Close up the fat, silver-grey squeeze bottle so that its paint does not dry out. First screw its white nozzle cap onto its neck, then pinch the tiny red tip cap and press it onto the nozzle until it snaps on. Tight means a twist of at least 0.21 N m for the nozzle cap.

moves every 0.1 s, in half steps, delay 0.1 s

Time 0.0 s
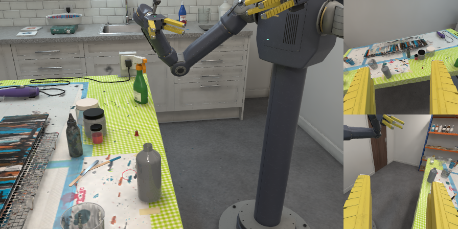C525 R497564589550516415414503449110e509623672 L559532497407534488490507599110e670549451

hold
L493510498501500502500
L479526494502500508494
L461548487506502513500
L447568482507504517489
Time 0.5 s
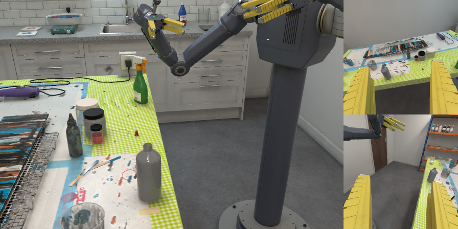C525 R497564589550516415414503449110e509623672 L556535496406531489490506599110e670553451

L440578480506506519500
L439582478506506521495
L441584476506508521500
L441586478506510519495
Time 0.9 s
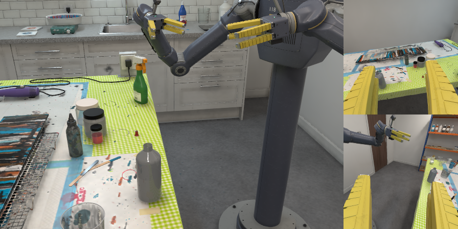C525 R497564589550516415414503449110e509623672 L543552492402519495494499600095e668574453

L441586478503512518500
L441586478501514518495e495580531
L443586475500516515500e492558523
L443586475499518511494
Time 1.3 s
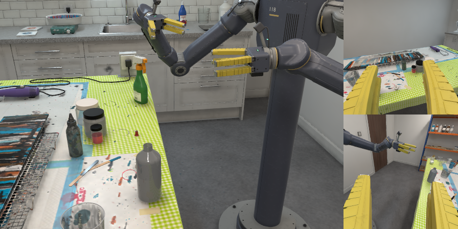C525 R497564589550516415414503449110e509623672 L531570487400506505505497600087e668593459

L443582477498518507500
L444582479499520502500
L446578479497520497494
L449574476496516493500
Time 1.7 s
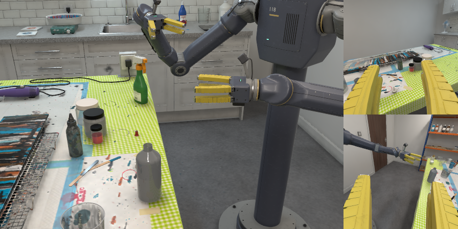C525 R497564589550516415414503449110e509623672 L518588482402503519519499598080e663592459

L451572477495516489494e431412479
L448578480492516481500e415412488
L442584482491514476494e399414499
L440586480489510470500e388418510
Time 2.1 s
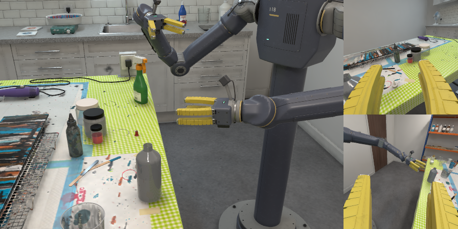C525 R497564589551516415414503449110e509623672 L507605478405513530531501595071e648574455

L440588480488506466493e382426523
L440590480489500462500e375430535
L439590483488496460490
L438586487488492460500
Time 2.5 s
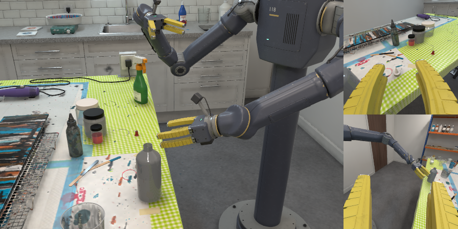C525 R497564589551516415414503449110e509623672 L494623473413537532534500594061e623559459

L442580494488492466494
L452562502492494479500e420510553
L467544508497496490500e457530531
L485526506
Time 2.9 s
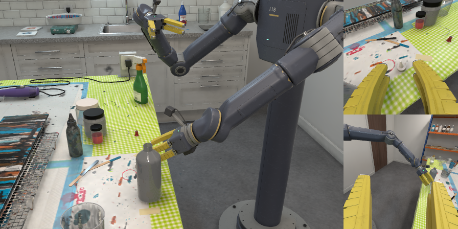C525 R497564589551516415414503449110e509623672 L483637472420555526531500595052e600555472

hold
hold
hold
L487508506500500500496
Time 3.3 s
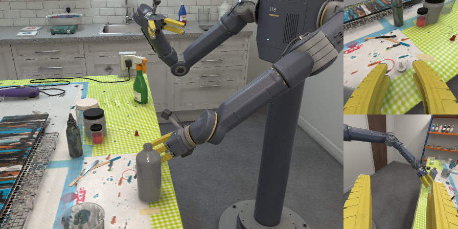C525 R497564589551516415414503449110e509623672 L482639473421555525530500595052e598558473

L472516510e479530521
L460526514
L460526512
L465522510500498500493
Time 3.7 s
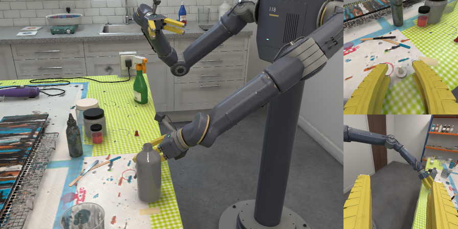C525 R497564589550516415414503449110e509623672 L476643475421555526531500595049e594563477

L477518507500498500491
L487514504e495526512
L492514502
hold
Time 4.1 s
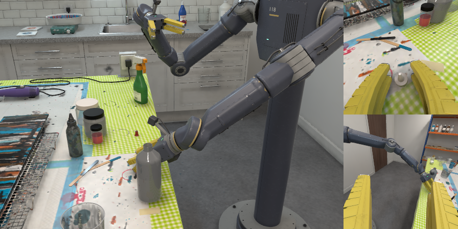C525 R497564589551516415414503449110e509623672 L471647476421556525530500595042e589569483

L498502501
hold
L499502502500500500490
L499502502500500500490
L498502501500500500490
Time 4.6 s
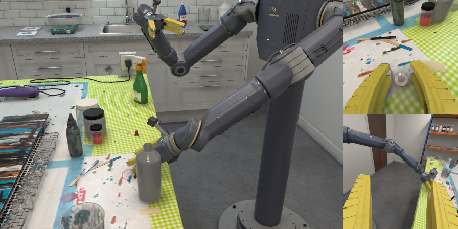C525 R497564589550516415414503449110e509623672 L471647476421555525530500595042e589571484

L500502500500500500490
L500502500500500500484
hold
hold
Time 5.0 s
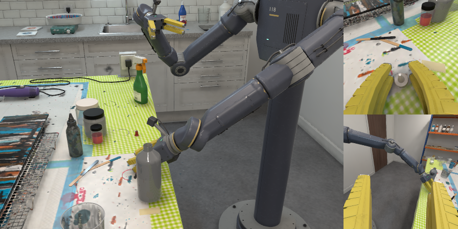C525 R497564589550516415414503449110e509623672 L471647476421555525530500595034e589571484

hold
hold
hold
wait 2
R496502495501500504500 L511484495502502501500
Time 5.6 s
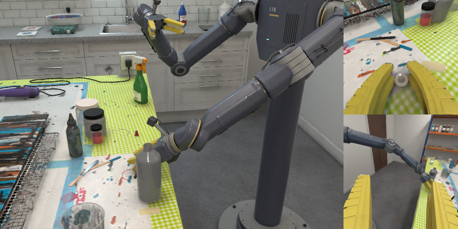C525 R497564589550516415414503449110e509623672 L471647476421555525530500595027e589571484

R495504489502500508497 L524460489506504500500
R493506483505502511500 L539432478508508500500
R487508479506502515494 L549414475508510500500
R484508474508502521500 L555406473508508500500
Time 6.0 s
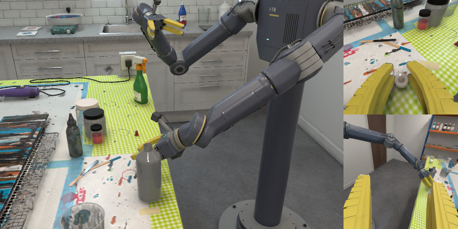C525 R496565587549520415414500450110e507621673 L475640474421554529532497595027e593564478

R483510470509504524500 L557406475508506500500
R480512468510506526496 L560406476508506498500e564426456
R480512468512504526493 L562406475
R483512470512504526500 L560406478
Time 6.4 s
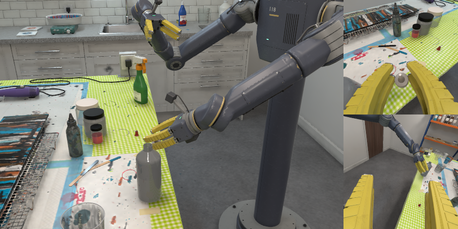C525 R493567581543533416413489451101e502614673 L487620469422553534536492593027e606548467

R483510470512504526496 L561404480501498498500
R480512466512502526500e475466487 L561404480501494498500
R476514461513500523496 L561406480499492496500e571416485
R477516457515498523500 L559408482497490497500e573414493
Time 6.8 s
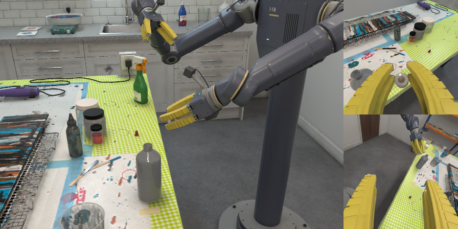C525 R489570574534547419416477451094e496606672 L500600464422553533534491594027e621530461

R477514457515498523496 L561408482495486497500e570406502
R475514459515500523500 L562406484493482498500
R476514461515500523496 L561412486493480498500
R480512466514498519500 L549426490494480500500
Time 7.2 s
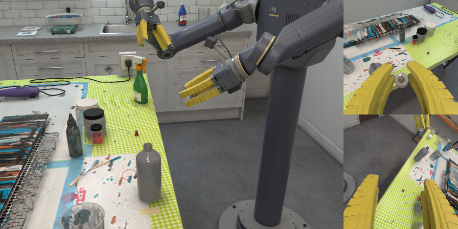C525 R483573565527561425421469447088e490597666 L513581461420555523524494597027e637511461

R483510472511498516500 L539440491494482502500
R486508475508500512500 L535450492496484501500e542452517
R486508475510498514496 L521468486496486501500e528474509
R483510470515496514500 L490504472496486501500e491504498
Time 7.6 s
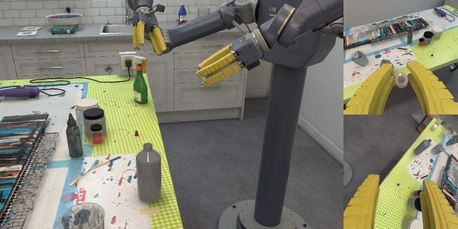C525 R480576558520570431426465443085e487590662 L522567459417556510510498599027e648496465

R479512464518494518495 L457542461496490501500
R478514463520494517500 L437566458
R481512464522494517495 L434576459
R479512464522494517500 L432580460
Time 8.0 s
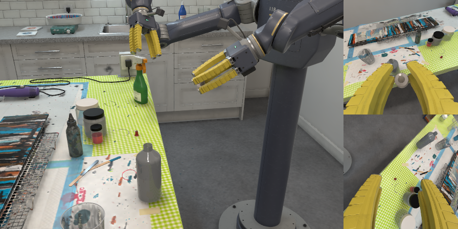C525 R476578551514580441432464436078e483581654 L516573451417556503504500600027e641502464

R480510468519494515496 L432580460
R483508472517494514500 L432580460
R486508479512496511500 L439572464
R491506484509498508500 L453556474
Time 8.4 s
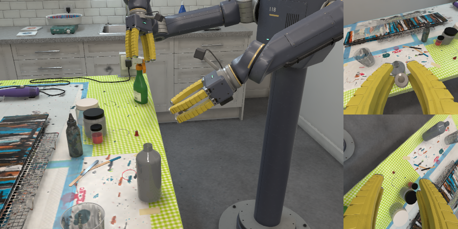C525 R471580544507589454439467427072e481571645 L501590443417556503504500600027e627521461

R495502491506498505500 L470534484
R497500497 L487516491
hold
hold
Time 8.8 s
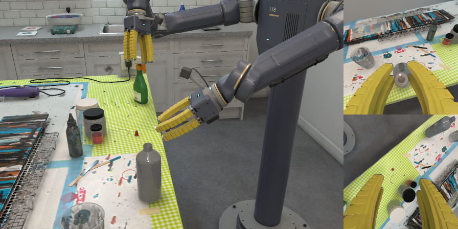C525 R470581542504591458442468425072e480568642 L495598439417555503503500600027e620532462

hold
L488504501502500506500
R500500500 L476508503501500512500
L465516502500500521500
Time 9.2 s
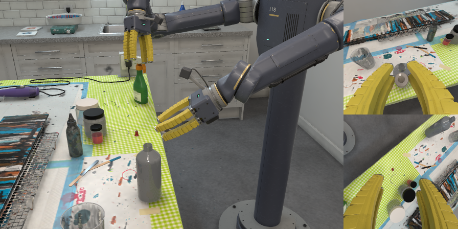C525 R470581542504591458442468425072e480568642 L494598439416554503503500600027e620533461

L461518501499500525500
L466522498500498521500
L472520498
L482516501
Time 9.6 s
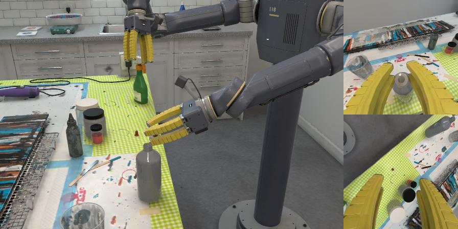C525 R470581542504591458442468425072e480568642 L486602439409542503503500600027e618550461

L488510501501500502500
L492506500
L492504500
R500500500 L492502500
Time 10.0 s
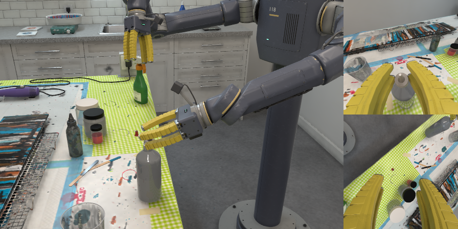C525 R470581542504591458442468425072e480568642 L483604439408540503503500600027e616554462

L494502500499500498500
L496504501500500494500
L494504502500500487500
L496506501499500482500
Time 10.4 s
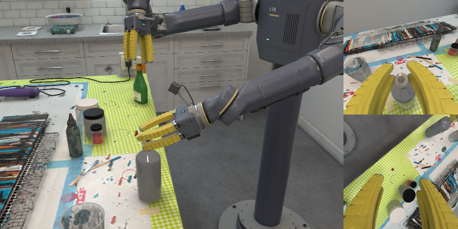C525 R470581542504591458442468425072e480568642 L482605439409541503503500600027e614554463

L498506499498500480500
L500506500499500482500
L500504500500500487500
L500502500500500494500
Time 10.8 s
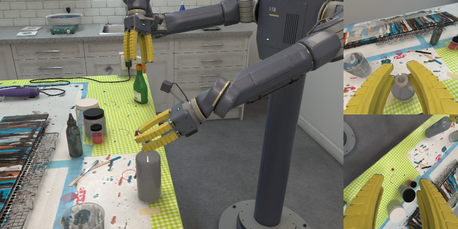C525 R470581542504591458442468425072e480568642 L481606439415553503503500600027e607546467

hold
hold
R502500493502498501497e502502487 L500500500499500498523
R504500484505496503500 L502500501499500498540
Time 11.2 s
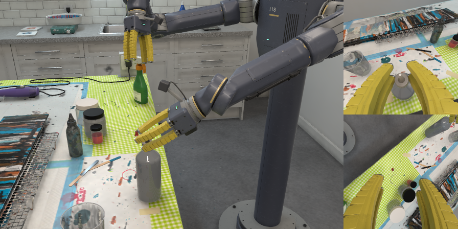C525 R470581542504591458442468425072e480568642 L481606439416555503503500600027e606544468

R506502471509494503500 L515500500500500500540
R508502462512492505492 L527498498500500500540
R511502453514488506500 L532500497500500500540
R512502449517484508496 L533506499501500502540
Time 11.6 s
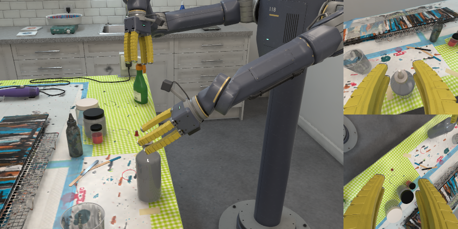C525 R471582536504593464446472421065e481565634 L484606439417555502503500600058e609542466

R513500446517486508500 L533524499502500506534
R513500444516488506496 L533546499500500508535
R512502442514488506500 L529572500501500512500
R513502444514486506495 L523588501501500518510
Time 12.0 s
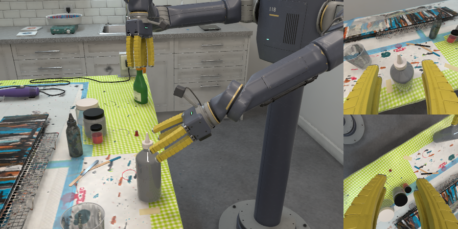C525 R474582525503597476456480413060e484555619 L491611439415553502503500600091e617546461

R513502444516486506500 L513598500501500518500
R513502444518486503496 L497594497501500518493
R511502445518486503500e549466411 L481580499500500515500
R509504445516486506494 L475562499499500511492
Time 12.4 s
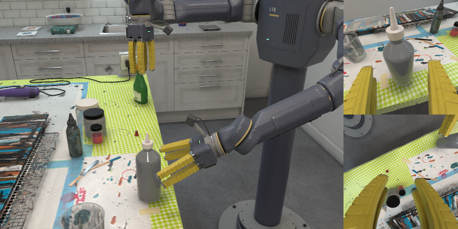C525 R476583513502599488466490407054e491546602 L493630439409542503503500600098e623573462

R507512446514488504500 L465538502500500506500
R500520452511490503496 L461526503501498502494
R495528462507494502500 L459516504
R492530473 L465512502500500500467
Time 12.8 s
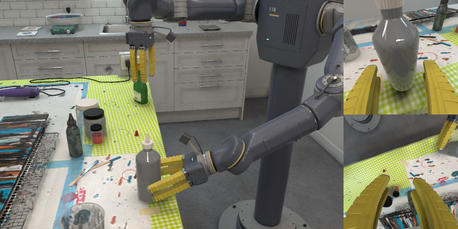C525 R478585502501600499474499403047e504541583 L487640439407538503503500600087e615587470

R491524484 L479508500
R493516490 L492502500
R496508495
hold
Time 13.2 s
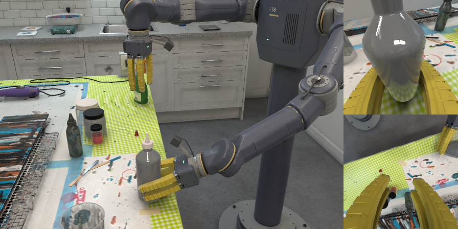C525 R476590498501600500475500403047e510542576 L482642439407538503503500600066e608589475

hold
hold
hold
hold
L498486509
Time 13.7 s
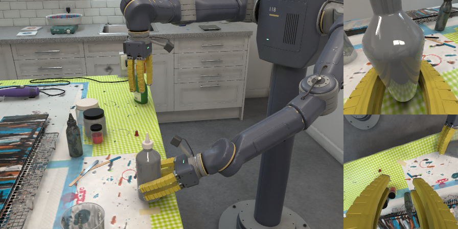C525 R476590498500600500475500403047e510542576 L482642439408538503503500600065e608589475

L497474524500502500500
L493476552500508500500e515474481
L488490581500512500500e511484486
L485496598500514500500e507492494
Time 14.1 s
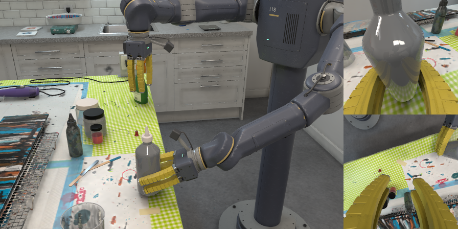C525 R476590498500600500475500403047e510542576 L481638445408538505505500600065e611585472

L486498602500514500500e501494498
L486498602500516500500e496494501
L485500605500516500500e489496505
L485498605500514500500e485496506
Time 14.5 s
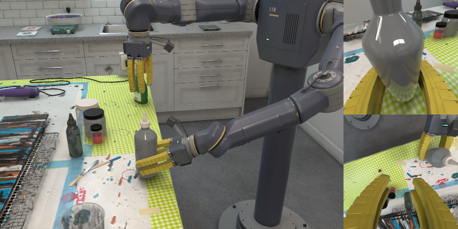C525 R476590498500600500475500403047e510542576 L478638466409538514515500599065e611584471

L485498605502514499500e482496510
L485496598500514500500e479496513
L486498592500514500500e477496513
L491504567500510500500e483502511
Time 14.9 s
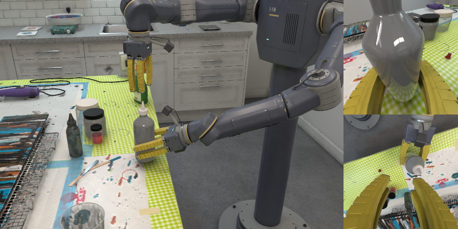C525 R476590498500600500475500403047e510542576 L475638488410538523525500597064e608583473

L495510541500506500500e489510512
L499516519500504500500e495516510
L500516508e498516509
L501510502e499510504
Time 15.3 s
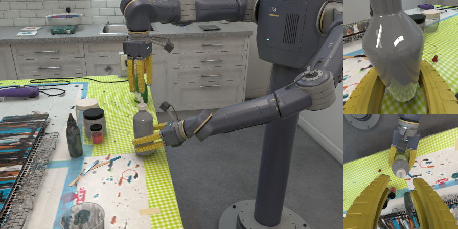C525 R476590498500600500475500403047e510542576 L473640498412538528530500595064e605585475

L500504500e499502502
Le498498501
hold
hold
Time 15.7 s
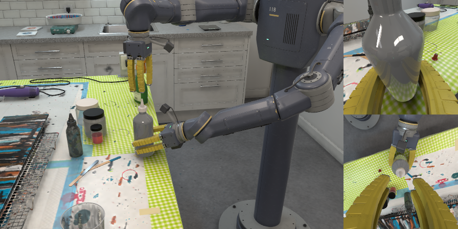C525 R476590498500600500475500403047e510542576 L473642499412538528531500595064e605586476

R500516500500500500495
R500536500500500500492
R500554500
R500560500500498500491
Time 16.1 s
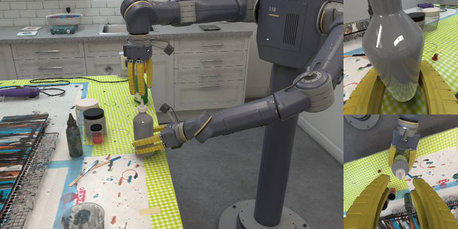C525 R476594498500600500475500403045e509544576 L473642498412538528531500595064e605586476

R500556500
R500548500500500500497
R500536500
R500528500500500500496
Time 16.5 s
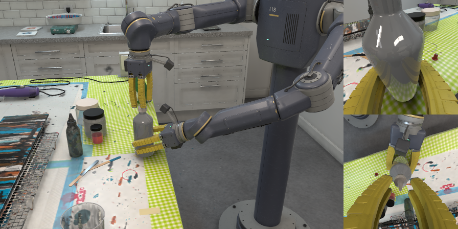C525 R476605498500600500476500403036e509551577 L473642498412538528531500595064e605586476

R500522500
R500520500
R500514500
hold
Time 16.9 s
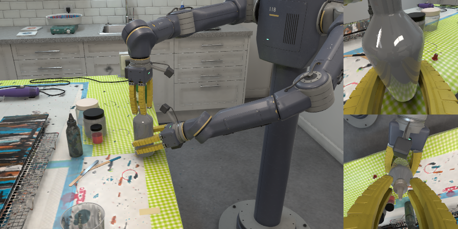C525 R476611498500600500476500403034e509555577 L473642498412538528531500595064e605586476

hold
R500500500500500500472
R500500500
hold
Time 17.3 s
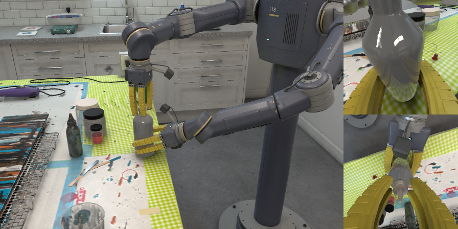C525 R476612498500600500476500403034e509555577 L473642498412538528531500595064e605586476

hold
hold
hold
hold
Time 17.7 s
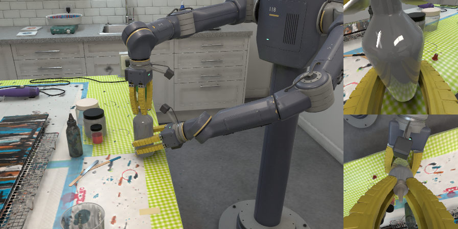C525 R476612498500600500476500403017e509555577 L473642498412538528530500595064e605586476

hold
R500500500499544502500
R500500500499588502500e501516502
R500500500500606500500
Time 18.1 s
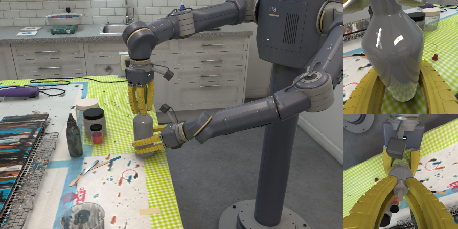C525 R476612498499600500456500410016e508555577 L473642498412538528531500595064e605586476

R500502500499608498500
R500502500500606500500
R500500500500604500500
R500500500500604500500
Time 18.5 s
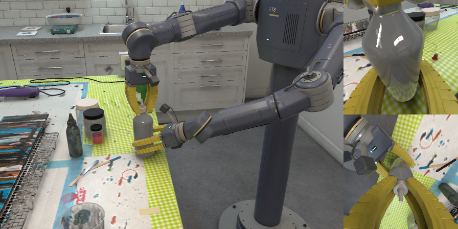C525 R476612498500600500406500467016e509558577 L473642498412538528531500595064e605586476

R500500500500602500500e499500502
R500500500500580500500e497496503
R500500500500554500500
R500500500500538500500
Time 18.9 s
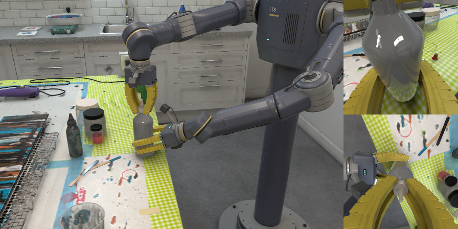C525 R476612498500600500405500531016e509558577 L473642498412538528531500595064e605586476

R500500500498534501500
R500500500498534501500
R500500500500534500500
R500500500500534500500
